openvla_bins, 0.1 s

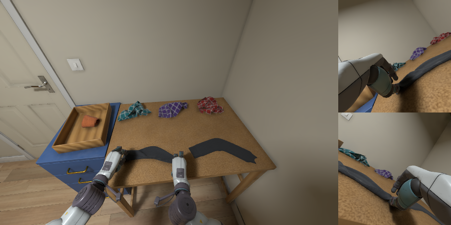R 47 271 697, 6 15 99, 7 -99 14, 15, tips 21 40 153, 30 75 154, 6 76 154. L -259 252 719, 6 15 99, -8 99 -14, 13, tips 21 -41 153, 30 -74 154, 6 -75 154. Base. Head -6 41. Camera 1506, 0 -75 -66

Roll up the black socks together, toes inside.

128 133 122 117 128 128 40 128 130 128 128 126 128 128 126 128 127 133 121 118 128 128 36 128 126 128 128 130 128 128 130 128 128 128 128 128 128
